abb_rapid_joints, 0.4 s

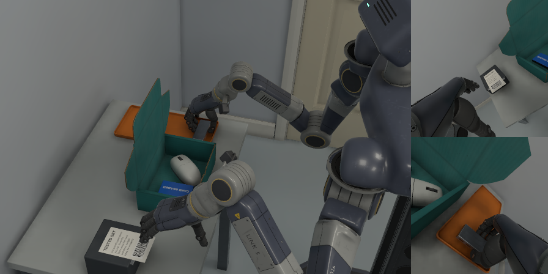R joints 36 26 -38 103 12 -88 5, 515 -232 22, -2 -6 -100, 100 4 -3, 35, tips 15 22 124, 21 72 125, 4 72 126, -12 73 122, -28 73 109. L joints 77 72 -53 118 69 -98 26, 419 326 210, 0 0 -100, -100 0 0, 96, tips 15 12 123, 21 -106 124, 4 -106 125, -13 -107 122, -28 -104 102. Torso joints 458. Base. Camera 184 1006 1121, 19 -72 -66, -96 -26 1
T_ROB_R: MoveAbsJ [35.8,26.3,-38.2,103.4,12.2,-88.0,4.7], vmax, fine, tool0;
T_ROB_R: g_MoveTo 35.4;
T_ROB_R: Set_thumb [14.9,21.7,124.4];
T_ROB_R: Set_index [21.2,72.2,125.5];
T_ROB_R: Set_middle [3.9,72.2,125.6];
T_ROB_R: Set_ring [-12.3,72.8,121.7];
T_ROB_R: Set_little [-28.2,72.7,108.9];
T_ROB_L: MoveAbsJ [76.8,71.6,-53.0,118.1,69.0,-98.4,26.0], vmax, fine, tool0;
T_ROB_L: g_MoveTo 96.0;
T_ROB_L: Set_thumb [15.1,12.0,123.1];
T_ROB_L: Set_index [21.1,-105.7,124.2];
T_ROB_L: Set_middle [4.0,-106.2,125.3];
T_ROB_L: Set_ring [-12.5,-106.9,121.6];
T_ROB_L: Set_little [-28.1,-104.4,102.2];
Set_torso [458.3];
Set_base [0.0,0.0,0.0];

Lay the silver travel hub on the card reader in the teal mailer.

T_ROB_R: g_MoveTo 17.2;
T_ROB_R: Set_thumb [15.9,39.3,120.1];
T_ROB_R: Set_index [20.3,64.7,123.8];
T_ROB_R: Set_middle [3.8,69.0,123.9];
T_ROB_R: Set_ring [-12.3,67.9,121.7];
T_ROB_R: Set_little [-27.2,69.8,108.9];
